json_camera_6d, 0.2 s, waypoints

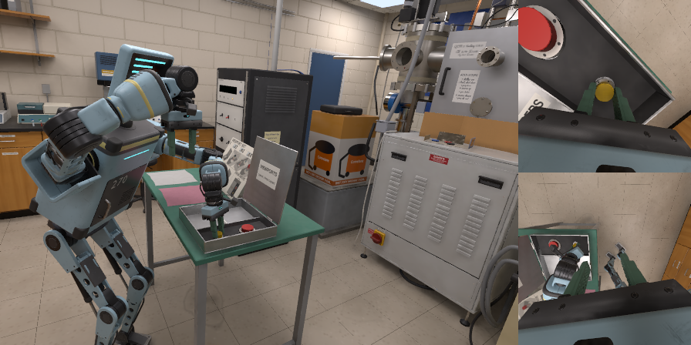R -232 -66 882, -8 95 30, -71 16 -69, 56. L -162 240 1154, 8 97 22, -50 23 -84, 30. Base. Camera 625, 8 -95 -30
{"right": {"position": [-0.232, -0.066, 0.882], "rotation": [0.700, 0.267, -0.662, -0.710, 0.161, -0.686], "gripper": 0.056}, "left": {"position": [-0.162, 0.240, 1.154], "rotation": [0.865, 0.041, -0.500, -0.495, 0.231, -0.838], "gripper": 0.030}, "base": [0.000, 0.000, 0.000]}

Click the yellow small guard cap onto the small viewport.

{"right": {"position": [-0.232, -0.066, 0.882], "rotation": [0.700, 0.267, -0.662, -0.710, 0.161, -0.686], "gripper": 0.056}, "left": {"position": [-0.162, 0.240, 1.155], "rotation": [0.865, 0.041, -0.500, -0.495, 0.231, -0.838], "gripper": 0.045}, "base": [0.000, 0.000, 0.000]}
